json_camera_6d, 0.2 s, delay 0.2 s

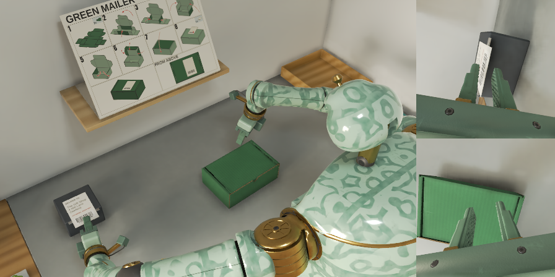R 115 -5 1526, -21 61 76, 48 -61 63, 32. L -361 256 1382, -37 -53 76, 8 80 60, 20. Base. Camera 1982, -2 -71 -70
{"right": {"position": [0.115, -0.005, 1.526], "rotation": [-0.851, -0.497, 0.167, 0.481, -0.613, 0.626], "gripper": 0.032}, "left": {"position": [-0.361, 0.256, 1.382], "rotation": [0.926, -0.282, 0.251, 0.080, 0.797, 0.599], "gripper": 0.020}, "base": [0.000, 0.000, 0.000]}

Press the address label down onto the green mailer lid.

{"right": {"position": [0.115, -0.005, 1.526], "rotation": [-0.851, -0.497, 0.167, 0.481, -0.614, 0.626], "gripper": 0.032}, "left": {"position": [-0.369, 0.248, 1.390], "rotation": [0.925, -0.284, 0.253, 0.081, 0.797, 0.599], "gripper": 0.020}, "base": [0.000, 0.000, 0.000]}
